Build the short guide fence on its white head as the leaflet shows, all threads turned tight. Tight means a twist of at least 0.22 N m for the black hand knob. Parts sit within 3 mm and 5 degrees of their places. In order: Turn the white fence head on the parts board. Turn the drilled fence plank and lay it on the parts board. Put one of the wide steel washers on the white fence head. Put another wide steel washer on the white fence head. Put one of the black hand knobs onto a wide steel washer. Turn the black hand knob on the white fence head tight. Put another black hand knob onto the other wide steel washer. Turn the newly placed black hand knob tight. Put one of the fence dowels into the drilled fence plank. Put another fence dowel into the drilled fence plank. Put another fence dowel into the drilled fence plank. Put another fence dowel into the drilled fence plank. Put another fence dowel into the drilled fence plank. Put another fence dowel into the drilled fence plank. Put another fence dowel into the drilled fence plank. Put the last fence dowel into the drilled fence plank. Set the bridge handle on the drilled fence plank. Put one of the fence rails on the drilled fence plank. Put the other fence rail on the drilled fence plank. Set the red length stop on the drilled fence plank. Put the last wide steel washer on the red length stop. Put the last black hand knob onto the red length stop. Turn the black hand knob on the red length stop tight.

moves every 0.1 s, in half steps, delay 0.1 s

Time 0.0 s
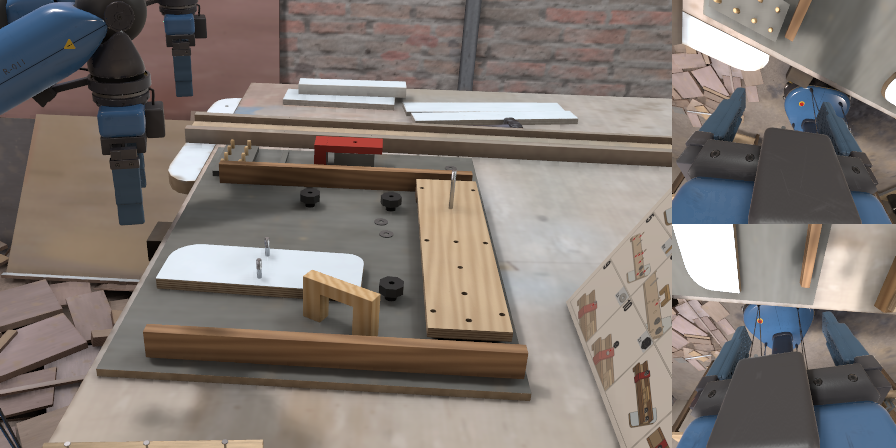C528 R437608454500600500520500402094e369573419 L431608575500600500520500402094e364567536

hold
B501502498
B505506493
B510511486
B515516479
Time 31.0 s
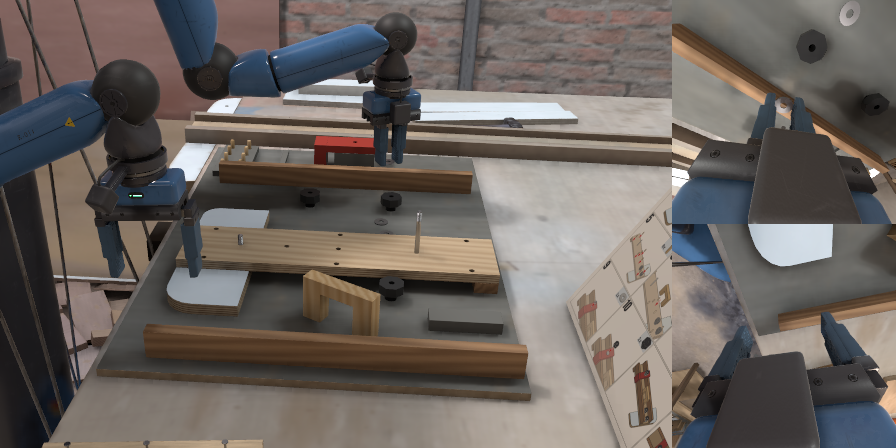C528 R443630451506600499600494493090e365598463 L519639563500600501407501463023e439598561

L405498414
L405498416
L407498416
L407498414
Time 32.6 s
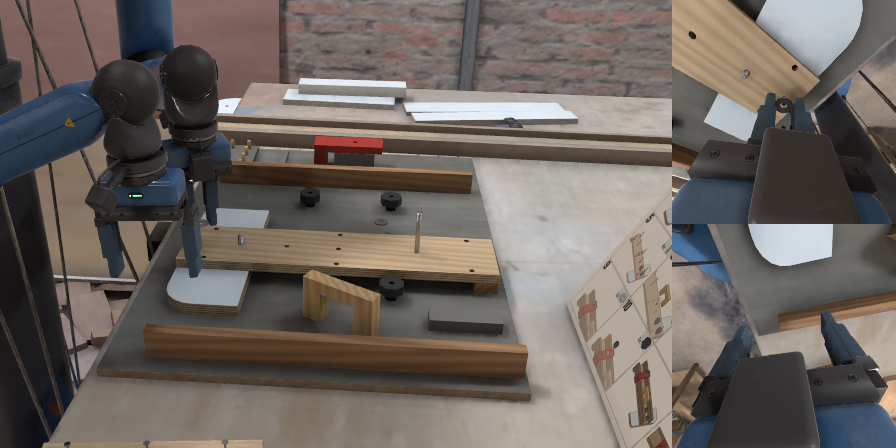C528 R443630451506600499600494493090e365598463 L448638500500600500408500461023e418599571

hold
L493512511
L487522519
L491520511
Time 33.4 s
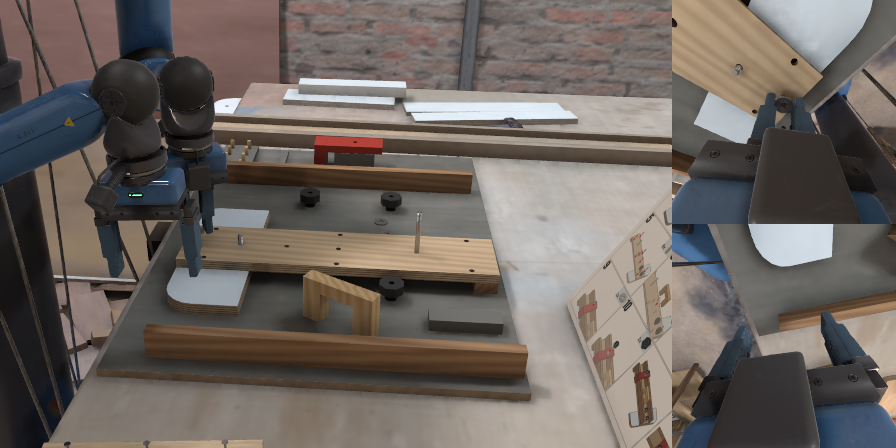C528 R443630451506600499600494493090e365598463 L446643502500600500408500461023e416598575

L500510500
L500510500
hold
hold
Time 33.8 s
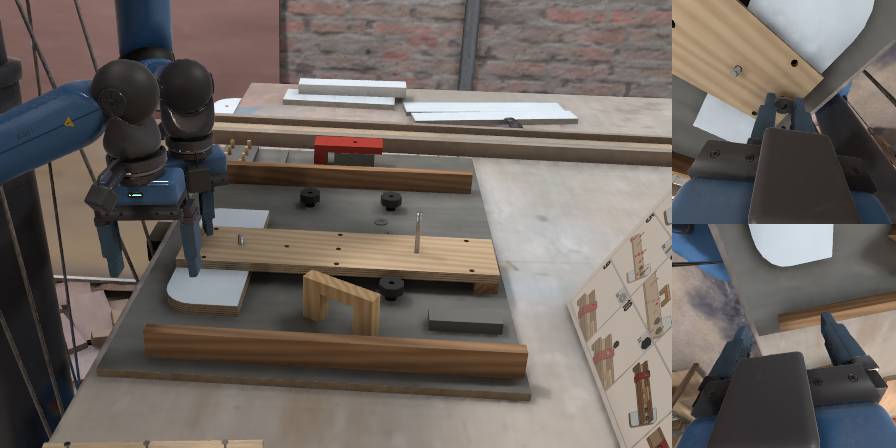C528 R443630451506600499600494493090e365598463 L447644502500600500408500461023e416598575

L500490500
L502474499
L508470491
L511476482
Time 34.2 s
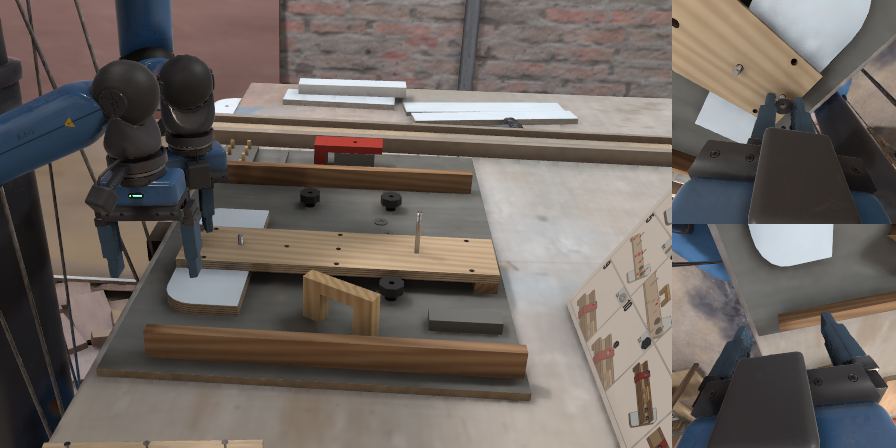C528 R443630451506600499600494493090e365598463 L447640502500600500408500461023e417599573

L509488487
hold
L500500500
hold
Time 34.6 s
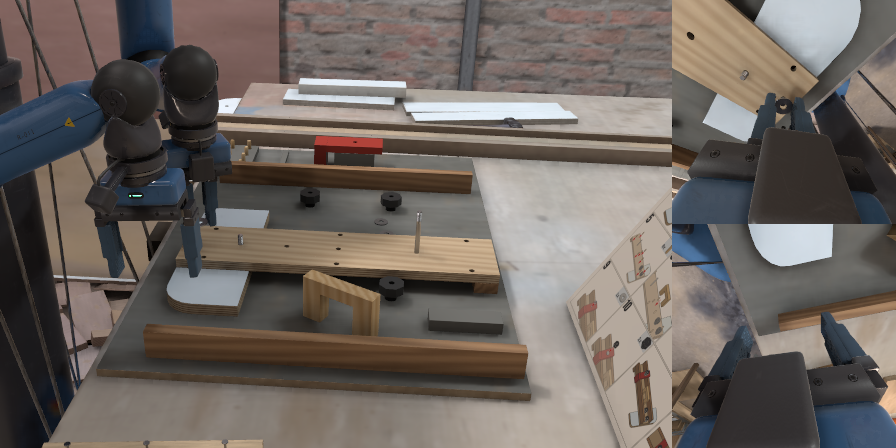C528 R443630451506600499600494493090e365598463 L448638500500600500408500461023e418599571

hold
hold
L500500500497498503500
L500500500494498506500
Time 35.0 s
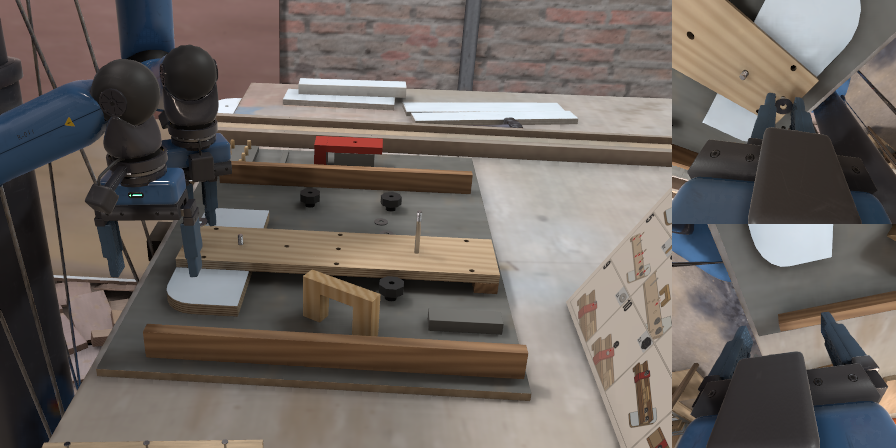C528 R443630451506600499600494493090e365598463 L448638500500600500408500460023e417599571

L498502501494500506500
L498502501494500506500
L498500501494500506500
L498500501494500506500
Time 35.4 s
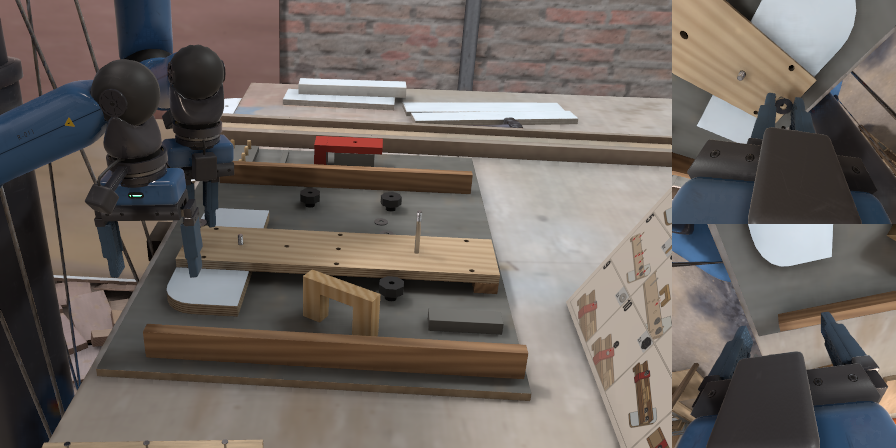C528 R443630451506600499600494493090e365598463 L448638500495600495409493460023e416599572

hold
hold
hold
L497512509
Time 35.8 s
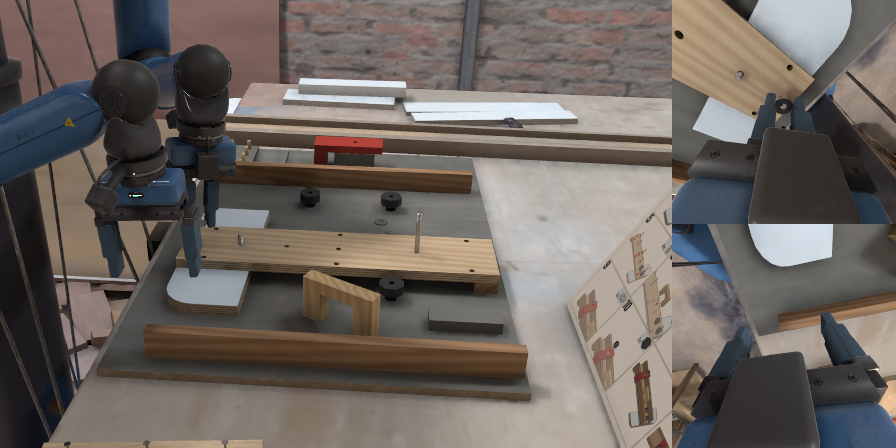C528 R443630451506600499600494493090e365598463 L448638500493599492409490460023e415599573

L493524519
L494522514
L497514505
L500510500
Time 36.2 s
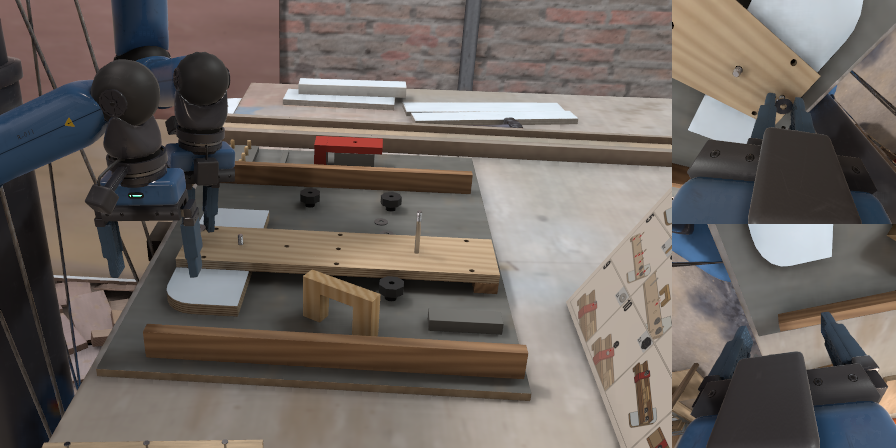C528 R443630451506600499600494493090e365598463 L447643502493599492409490460023e414598576

L501508498
L499508498
L500508500
hold
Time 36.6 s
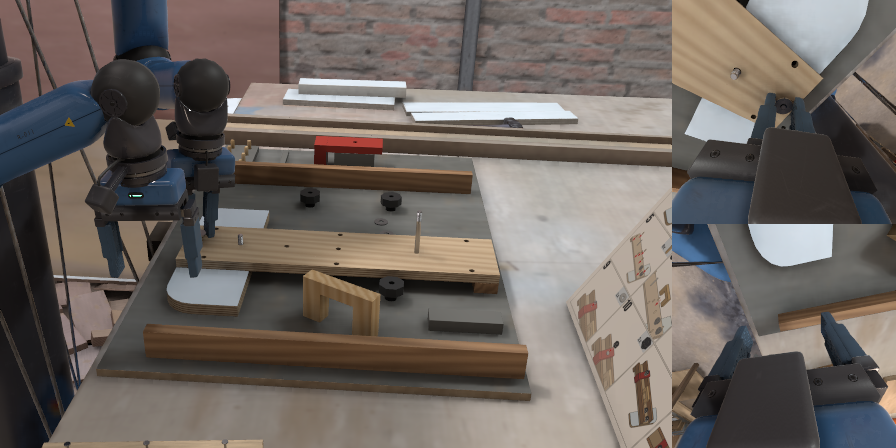C528 R443630451506600499600494493090e365598463 L447645502493599492409490460023e414598576

hold
hold
L500508500
L500516500
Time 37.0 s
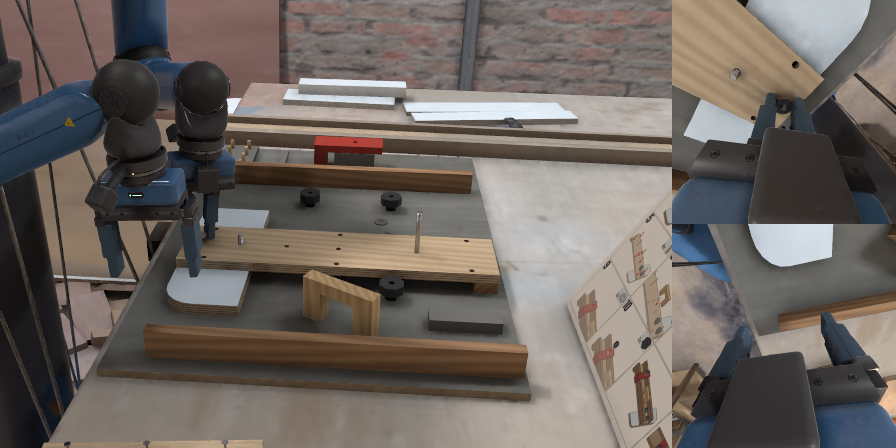C528 R443630451506600499600494493090e365598463 L447646502493599493409490460023e413598576

L500512500
L500508500500500500510
hold
hold
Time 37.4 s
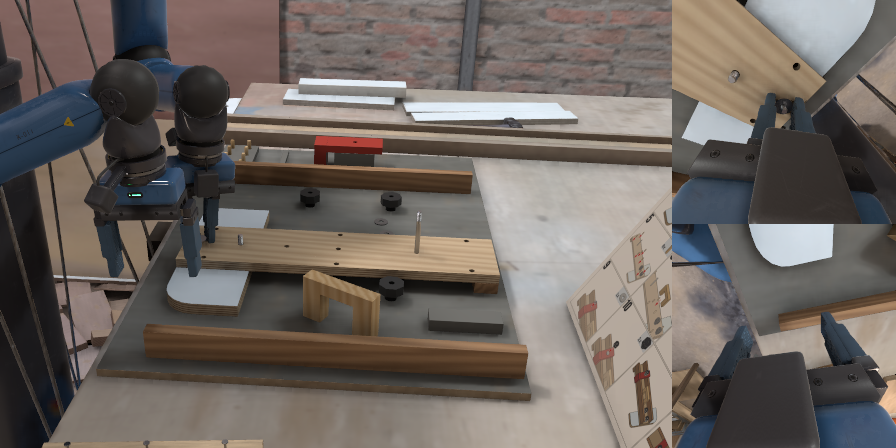C528 R443630451506600499600494493090e365598463 L447647502493600493409491460023e414598576

hold
hold
hold
L501506502
L501488502
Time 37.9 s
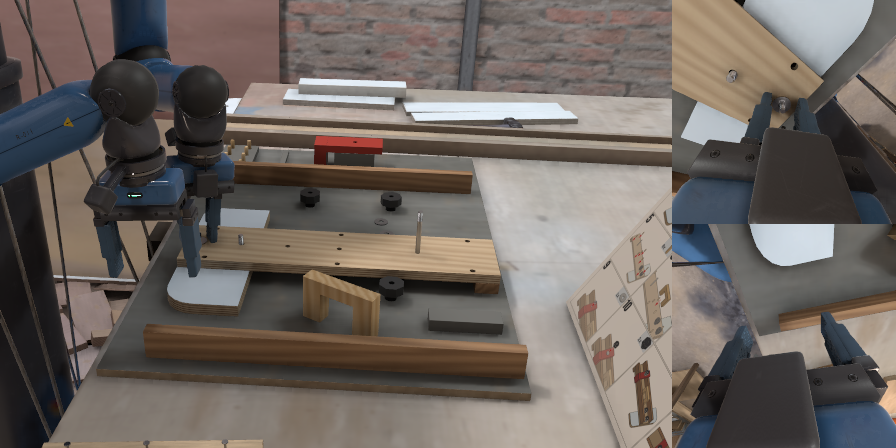C528 R443630451506600499600494493090e365598463 L447646502493600493409491460032e414598576

L506468505
L531458513
L558462526502498499500
L584482541504496499500
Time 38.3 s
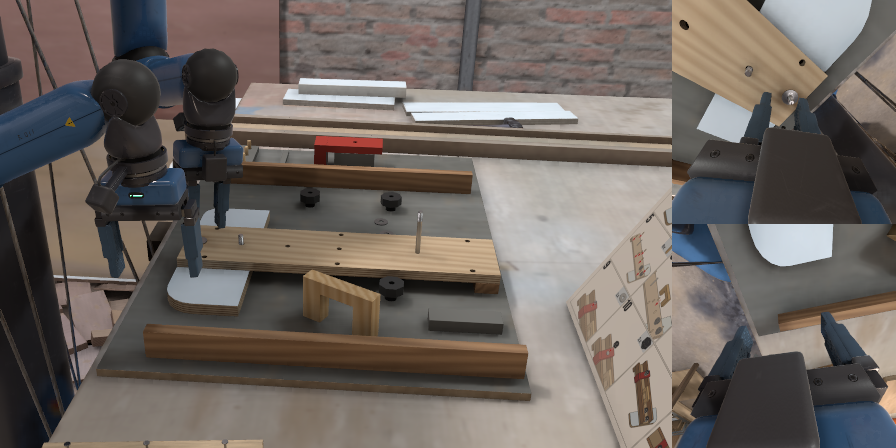C528 R443630451506600499600494493090e365598463 L456638506493600493409491459033e413598573

L601502550503494497500
L611510554505494496500
L613512553505494496500
L611512554505494494500
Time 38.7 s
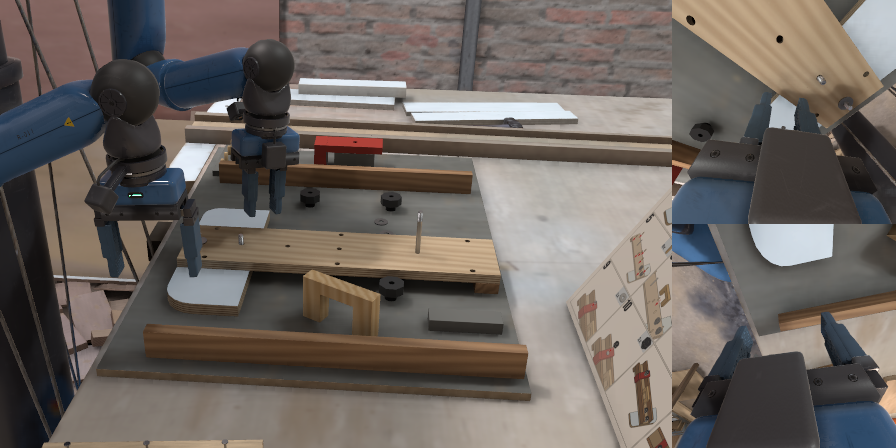C528 R443630451506600499600494493090e365598463 L477640516494600495411493455033e417599564

L609510556505496494500
L611510554505496494500
L611512554506494494500
L608510553507494496500
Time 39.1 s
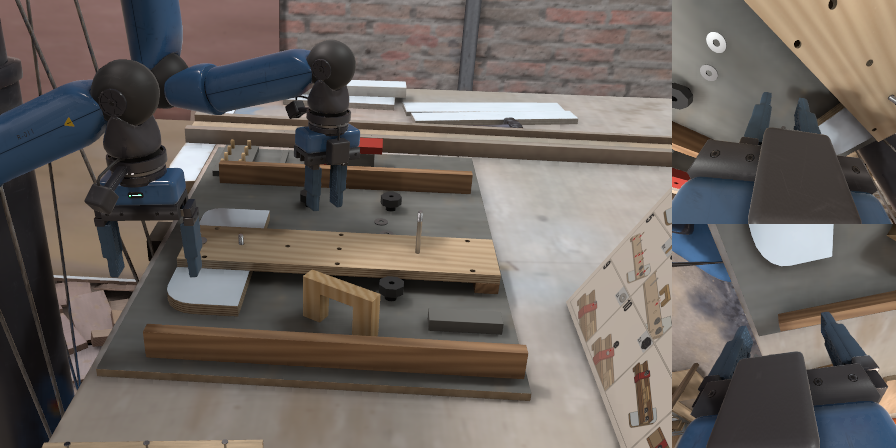C528 R443630451506600499600494493090e365598463 L504643530498600498413497451033e430599558

L601510550505494496500
L581508540
L554504527503498497500
L527500513
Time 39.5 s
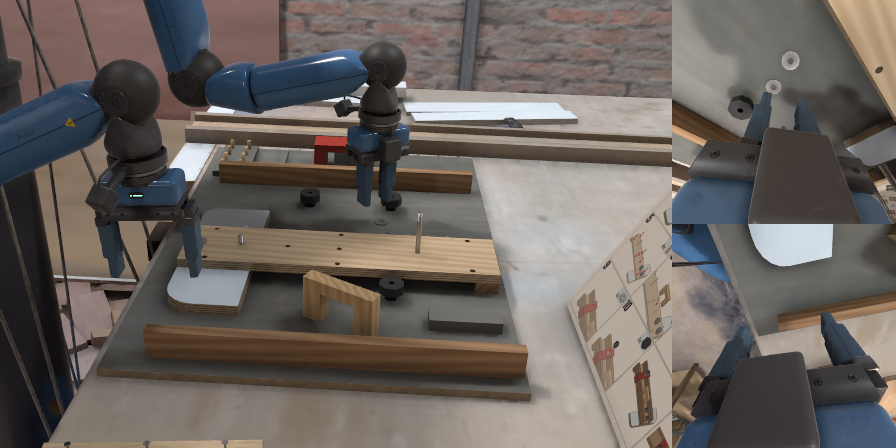C528 R443630451506600499600494493090e365598463 L519645537499600500414499449033e443597556

L507500504
hold
hold
L500522500
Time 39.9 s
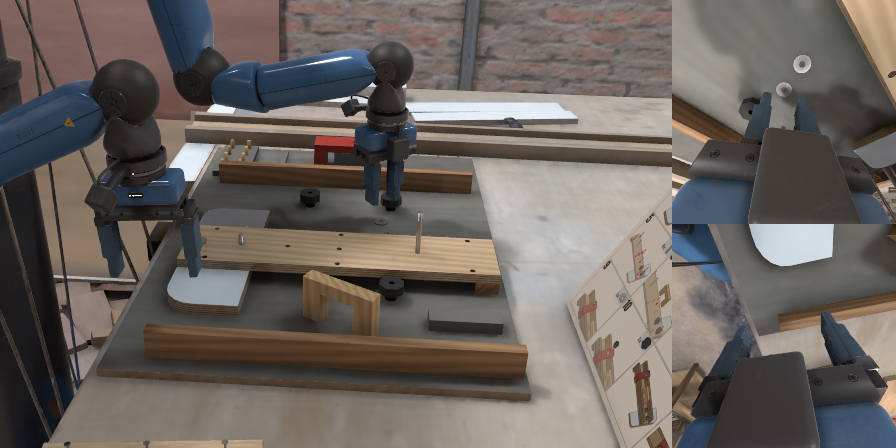C528 R443630451506600499600494493090e365598463 L520645538500600500414500449033e443597556

L500544500
L500546500
L500538500
L500524500
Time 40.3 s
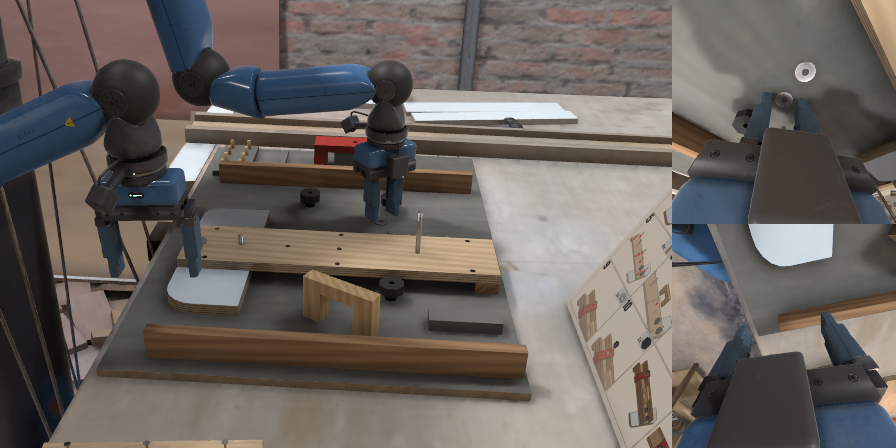C528 R443630451506600499600494493090e365598463 L520654537499600500414500449033e443597556

L500510500
hold
hold
L498500501499500498468
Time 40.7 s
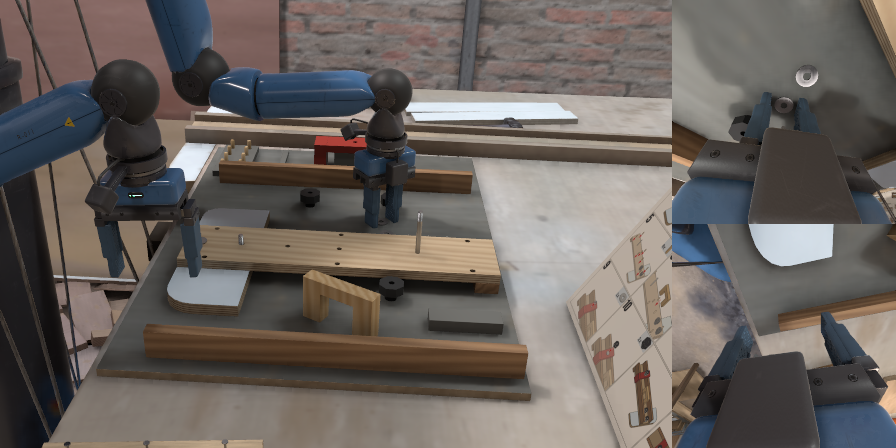C528 R443630451506600499600494493090e365598463 L520655537500600500414500449033e443597556

hold
hold
hold
hold
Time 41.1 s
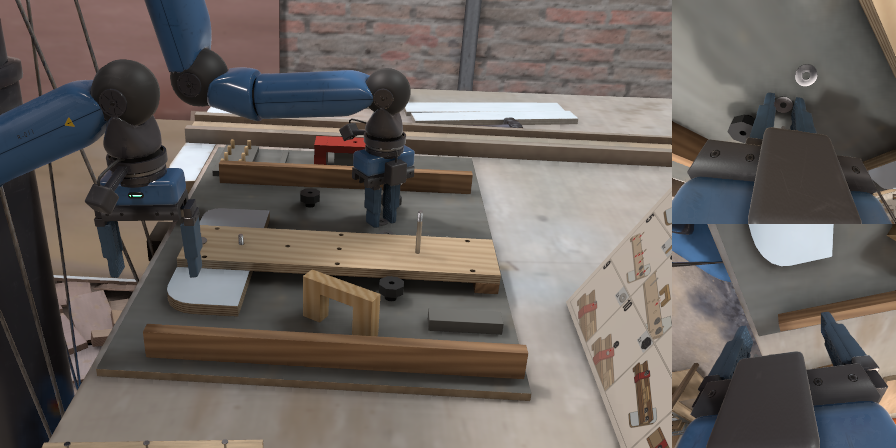C528 R443630451506600499600494493090e365598463 L520655537500600500414500449023e442597556

hold
L502496499
L500472500
L495446497
L471442480501498502500
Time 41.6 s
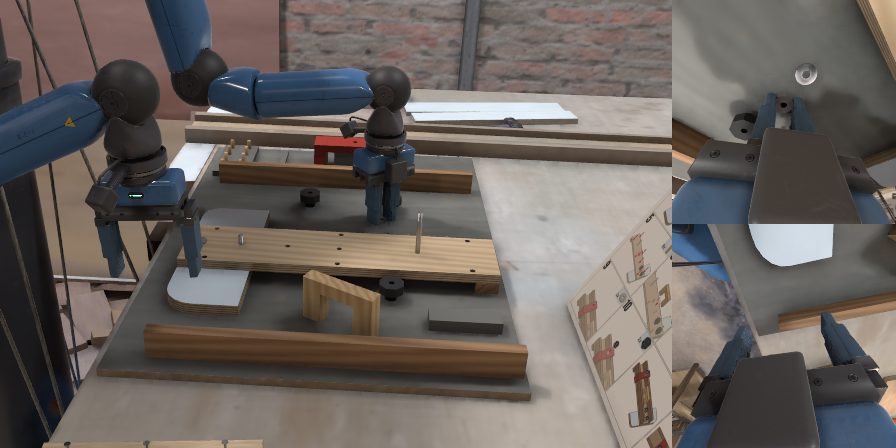C528 R443630451506600499600494493090e365598463 L520651537501600500414501449023e442597556

L441452459
L420470443500498500500
L406484433498496501500
L401488430499496502500
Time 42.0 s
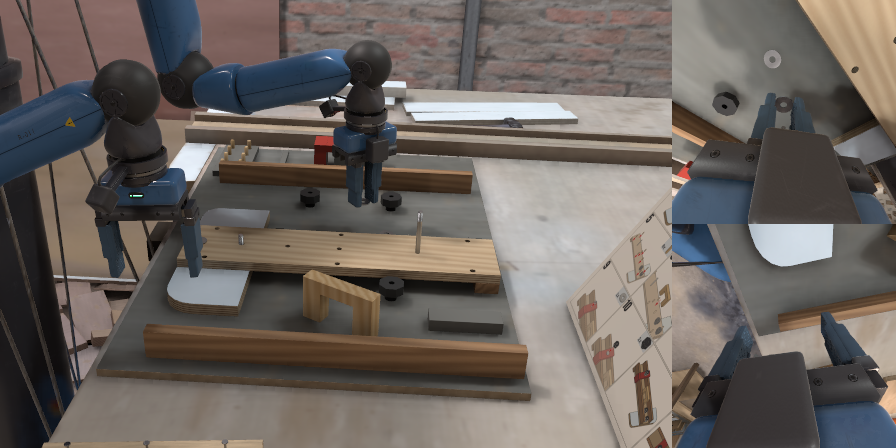C528 R443630451506600499600494493090e365598463 L506642528501600501415501448023e431599557

L399488431499496502500
L401490430499496502500
L401490430
L404490431498496501500
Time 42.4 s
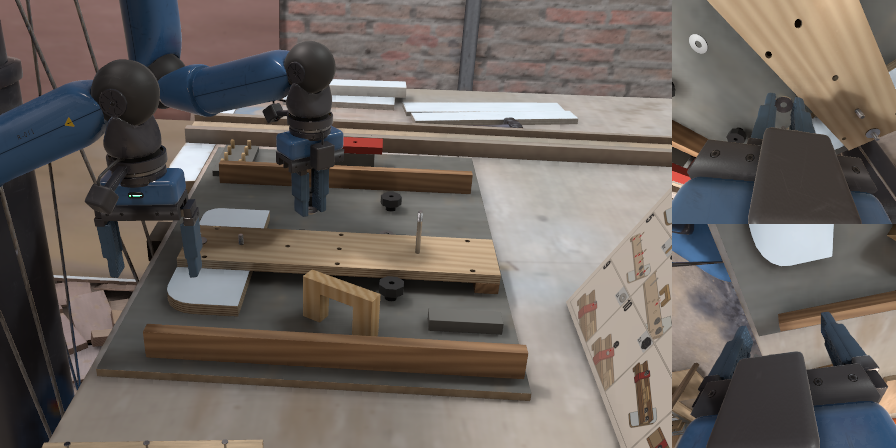C528 R443630451506600499600494493090e365598463 L484639512500600500416501445023e422600560

L409494436
L428496449499498502500
L450498465
L474500483501498502500
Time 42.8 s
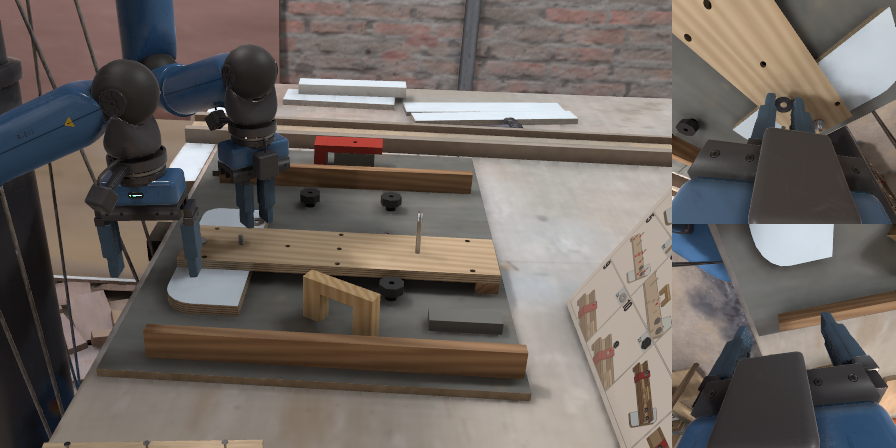C528 R443630451506600499600494493090e365598463 L467638500501600500417501444023e421600562

L492502494
hold
hold
L495512510
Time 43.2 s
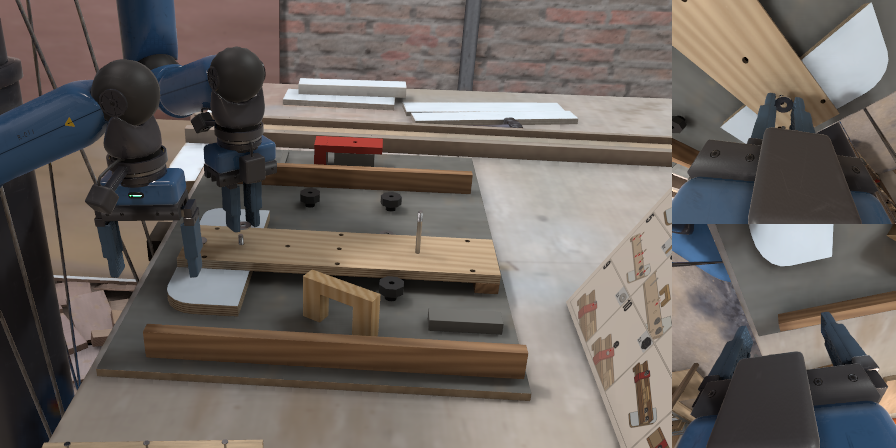C528 R443630451506600499600494493090e365598463 L465638499500600500418500443023e421600562

L491522517
L493520512
L497514505
L498512501
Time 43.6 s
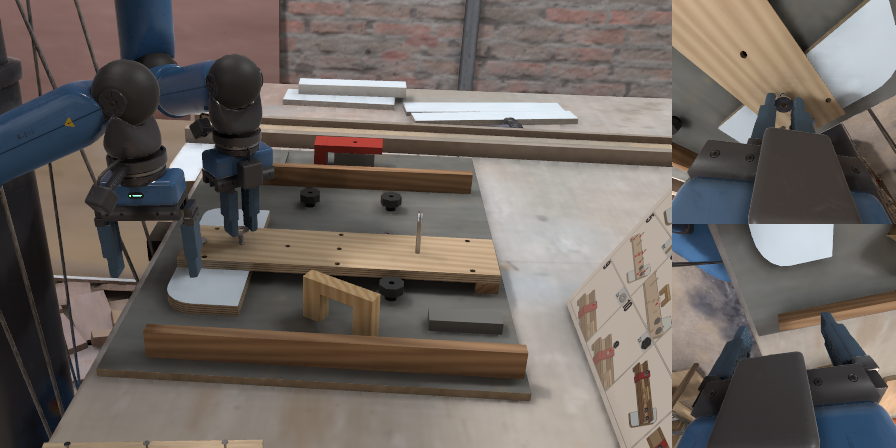C528 R443630451506600499600494493090e365598463 L464642501500600500418500443023e419600565

L500508500
L502508499
L500508500
hold
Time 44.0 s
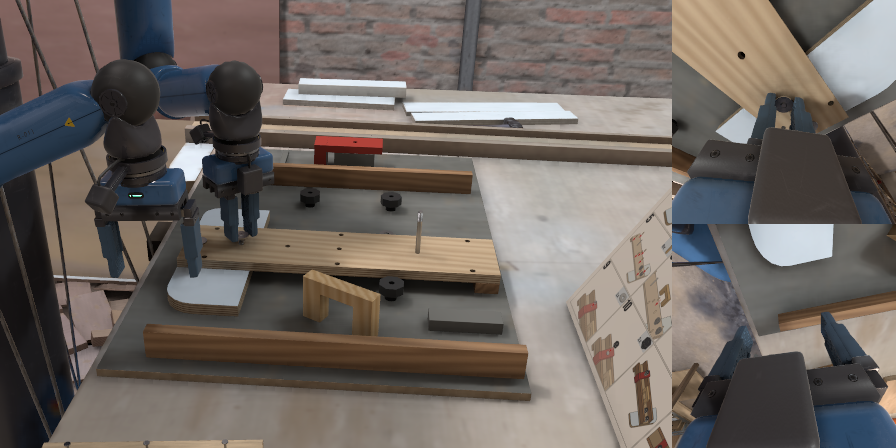C528 R443630451506600499600494493090e365598463 L464644501500600501418500443023e418600566

hold
hold
L502508499
L502516499
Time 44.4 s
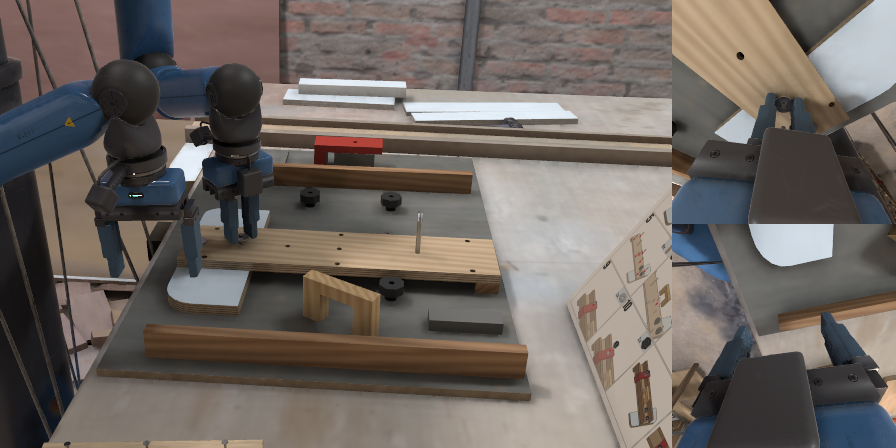C528 R443630451506600499600494493090e365598463 L464645501500600501418500443023e418600566

L500512500
L500506500498500499510
hold
L500500500500500500500
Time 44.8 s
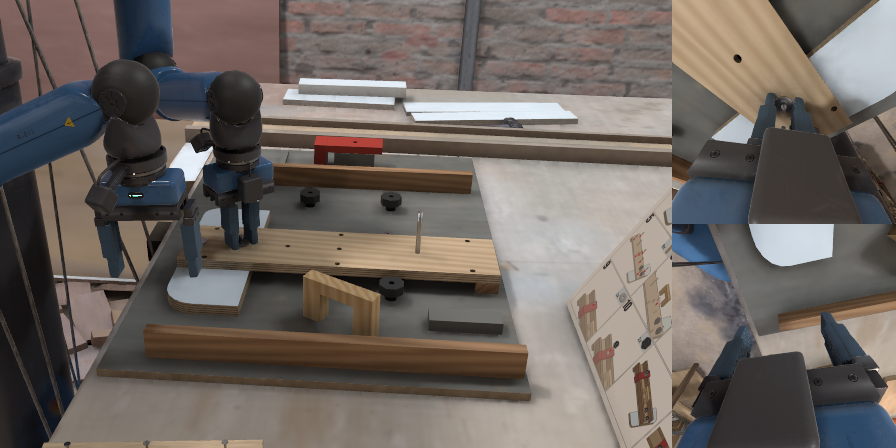C528 R443630451506600499600494493090e365598463 L464647501500600500418500443023e418599566

hold
hold
hold
L500496500
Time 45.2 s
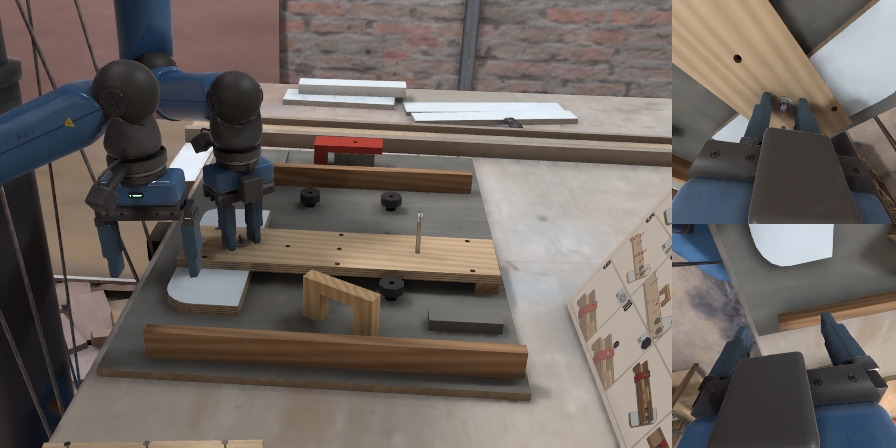C528 R443630451506600499600494493090e365598463 L464647501500600500418500443033e418599566

L500482500
L500466500
L500458500
L500462500
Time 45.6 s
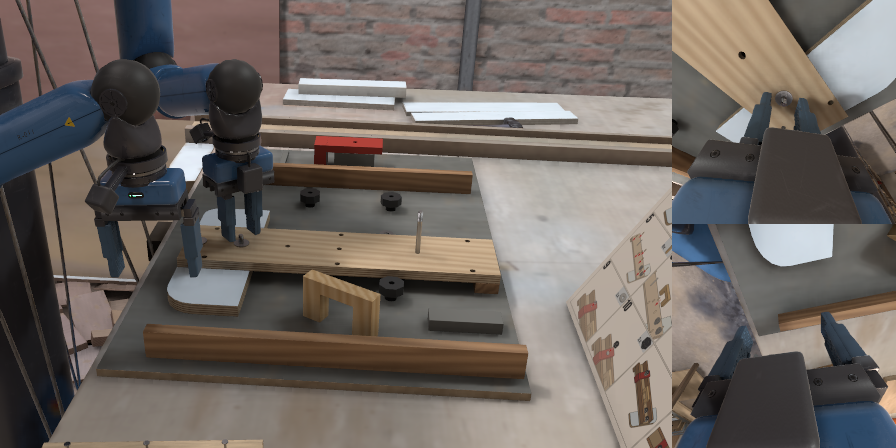C528 R443630451506600499600494493090e365598463 L464641501500600500418500443033e419600565

L500480500
L500494500
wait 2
R500498500
R500490500e504492499 L500490500e500492500
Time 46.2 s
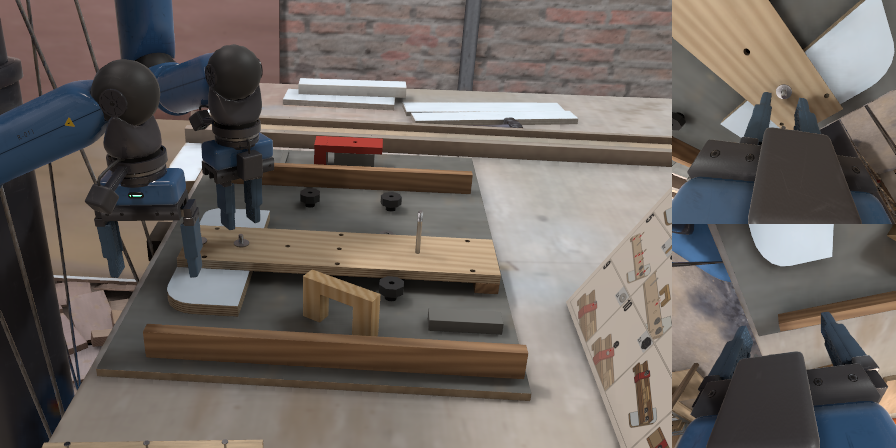C528 R443630451506600499600494493090e365598463 L464638501500600500418500443033e419600565

R500476500e502478499 L500476500e500478500
R500470500e502468499 L500470500e500468500
R500476500e500472500 L500476500e500472500
R498488501
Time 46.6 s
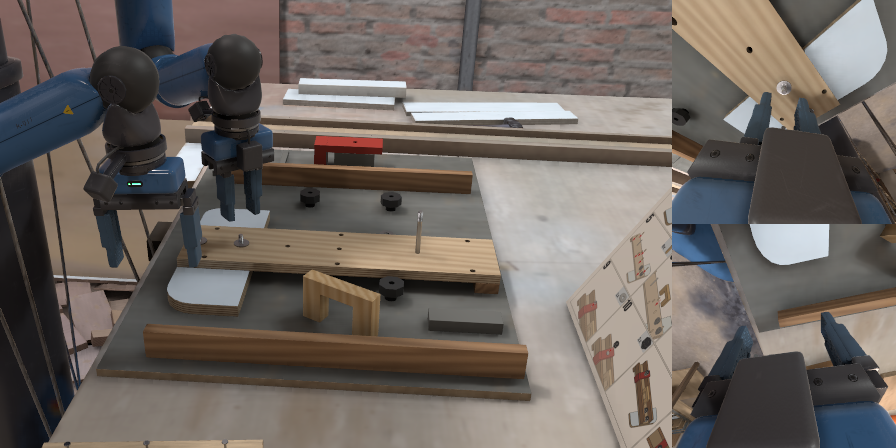C528 R443625451506600499600494493090e365593463 L464633501500600500418500443033e419594565

R498498501 L500498500
hold
L500498500
hold
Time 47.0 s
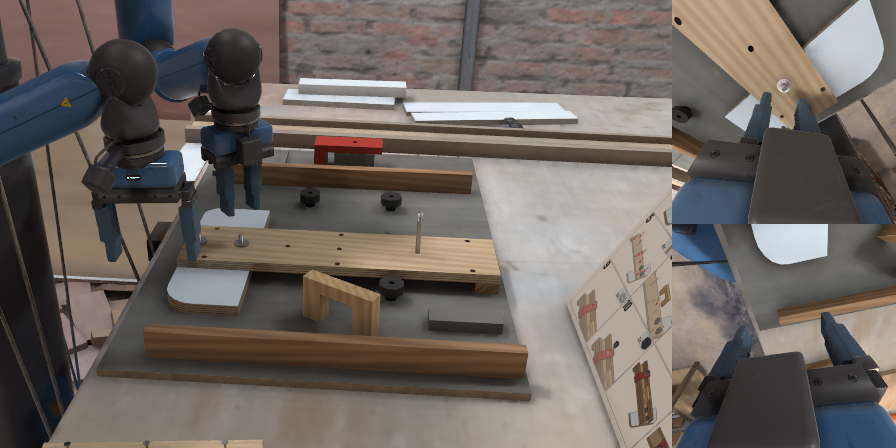C528 R443624451506600499600494493090e365592463 L464632501500600500418500443033e419594565

L502500508500496500503
L515508535500484500500
L531516566500472500507
L543520591500460500500
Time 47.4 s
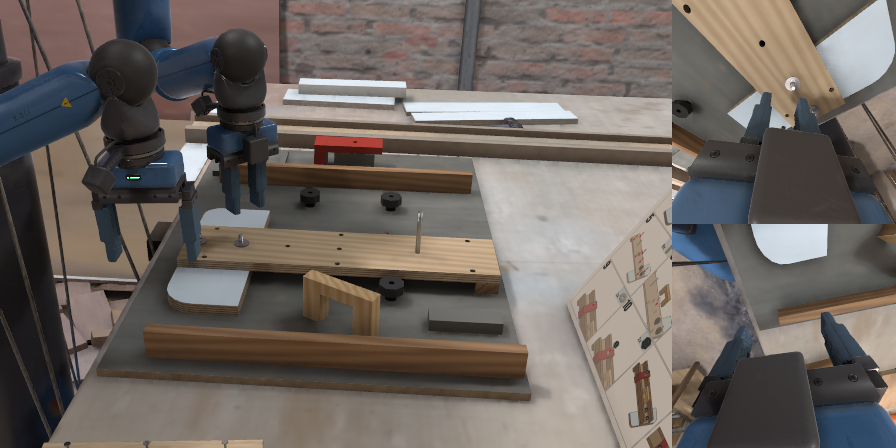C528 R443624451506600499600494493090e365592463 L467634509500600500425500434040e416594567

L552524609500452500504
L555526617500450500500
L555526617502450499505
L554526615503448497500
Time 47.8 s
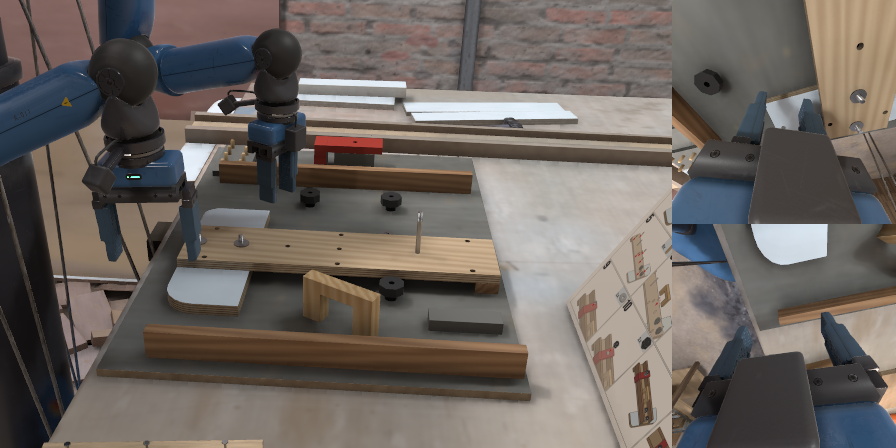C528 R443624451506600499600494493090e365592463 L479640534499600499455499411049e408593567

L552524608503452497500
L540520584502464499500
L528512556502474499500
L515506529
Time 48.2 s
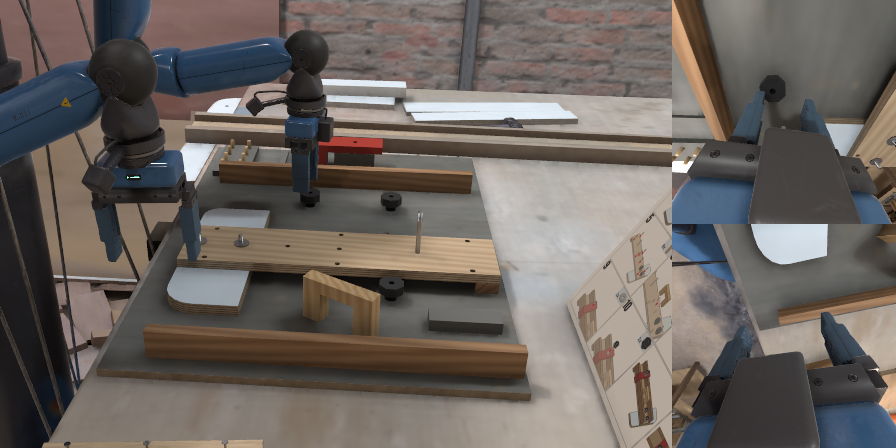C528 R443624451506600499600494493090e365592463 L488644553500600499484499401049e409593562

hold
hold
L500498500
hold
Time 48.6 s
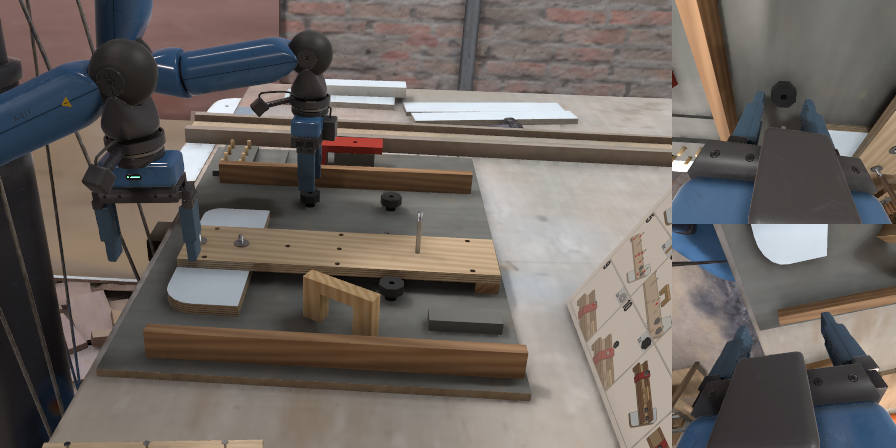C528 R443624451506600499600494493090e365592463 L489644553500600500483500401049e410593562

L500504500
L502522499
L502536499
L502538499
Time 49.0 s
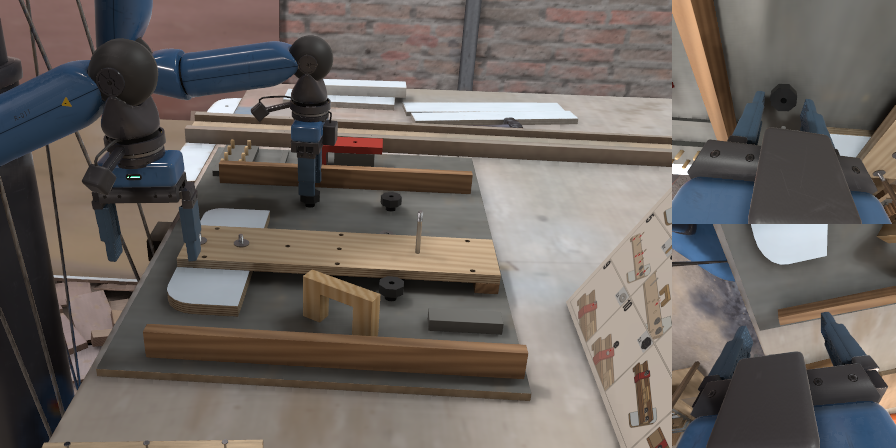C528 R443624451506600499600494493090e365592463 L489649553500600500483500401049e410593562

L500530500
L500516500
L500504500500498500460
L500500500500498500460
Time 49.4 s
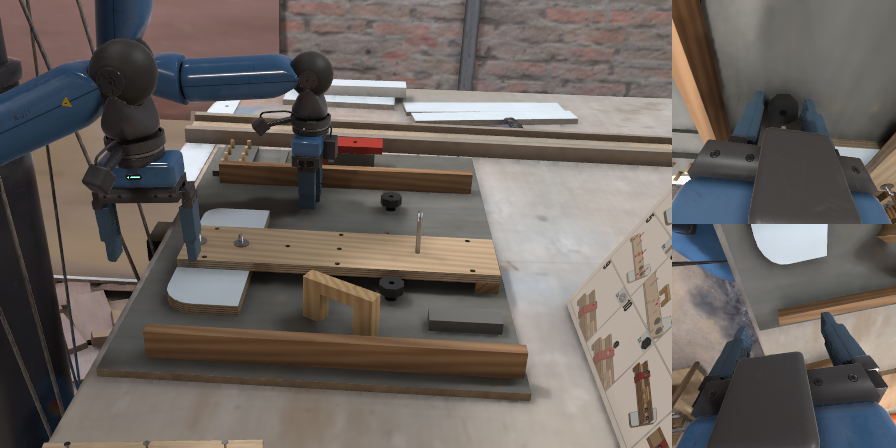C528 R443624451506600499600494493090e365592463 L489653553500600500484500401049e410593562

L498500501500500500460
hold
hold
hold
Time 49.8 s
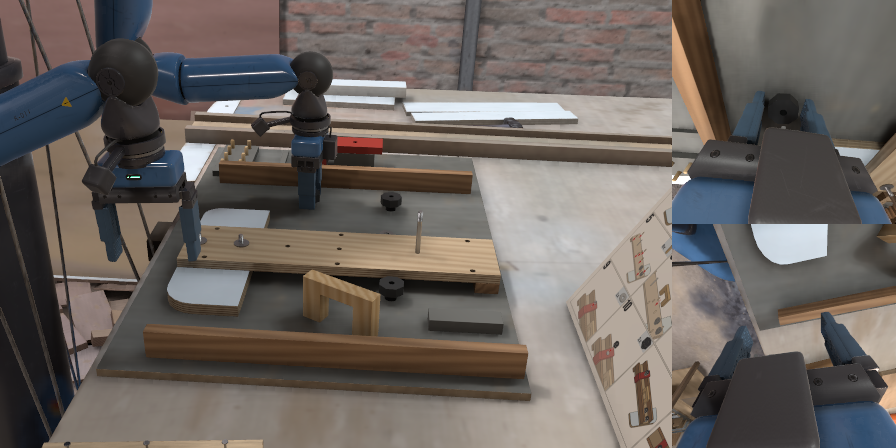C528 R443624451506600499600494493090e365592463 L489653553500600500484500401037e409593562

L500498500500500500463
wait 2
L500498500
L499490498500498500500
L491474490500488500500
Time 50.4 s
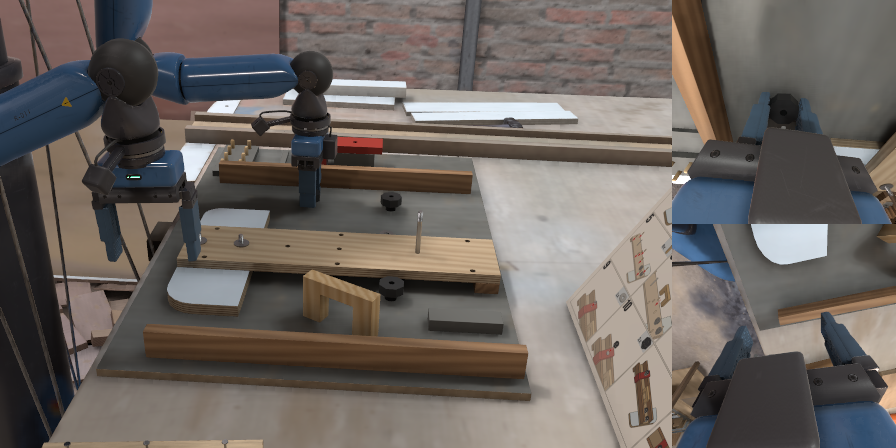C528 R443624451506600499600494493090e365592463 L489653553500600500484500401036e409593562

L478462475500472500500
L459464454500448500500
L444472440498428501500
L438478435498422501500
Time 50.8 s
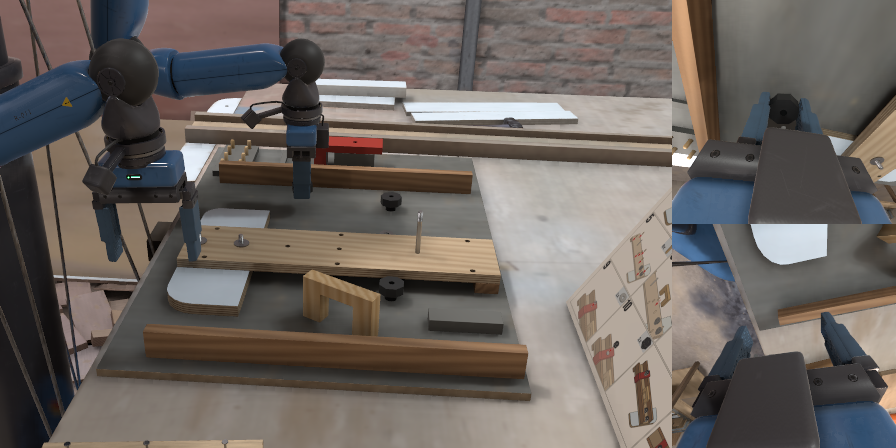C528 R443624451506600499600494493090e365592463 L482645546500600501514501401036e404592566

L438482435498422501500
L441484437498424501500
L443484438498426501500
L443484438498426501500
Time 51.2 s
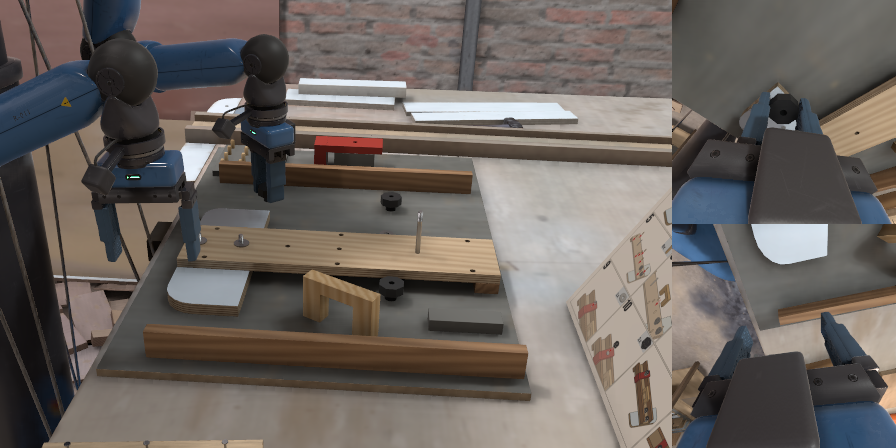C528 R443624451506600499600494493090e365592463 L469641532501600501567500426036e401591575

L443484438498426501500
L443484438499426502500
L443486436499426502500
L443488436498426501500
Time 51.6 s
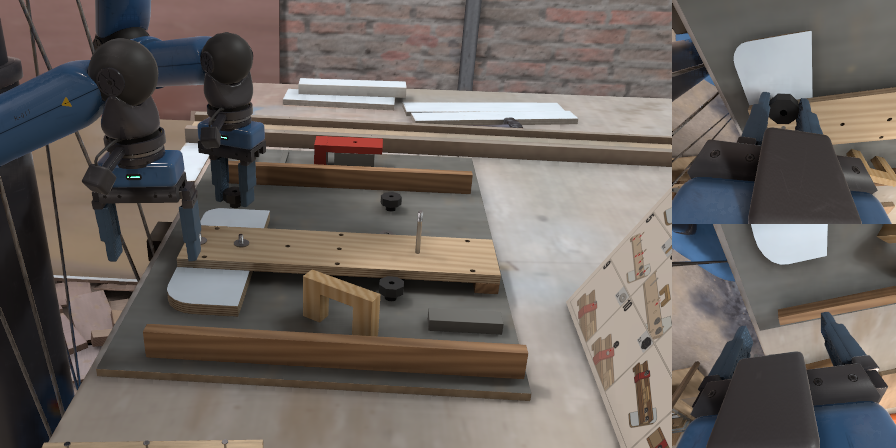C528 R443624451506600499600494493090e365592463 L456638518500600501597500474036e408591580

L453494448498438501500
L465500462498454501500
L481502479499474502500
L493502492
